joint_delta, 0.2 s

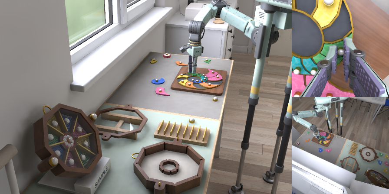R joints -5 105 -88 125 -76 84 52, 369 365 46, 0 0 -100, 98 -22 0, 9. Torso joints 571. Base. Camera -1047 1415 756, 79 -42 -45, -47 -88 0

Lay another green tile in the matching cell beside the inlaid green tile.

R500497495502494496501491 B500500500
